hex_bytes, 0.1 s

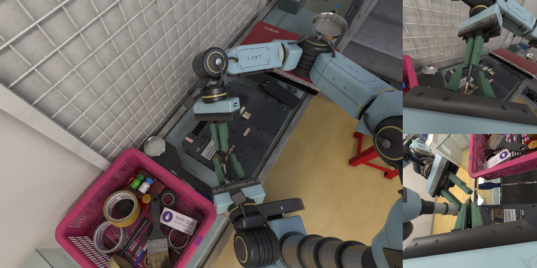R 26 538 219, 12 65 -75, -82 49 29, 9. L 35 545 178, -24 25 94, 97 6 23, 34. Camera 734, -4 90 43, 100 5 0

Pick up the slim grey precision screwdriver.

7F98047F9800800800FFD7FD801778800800800AFB
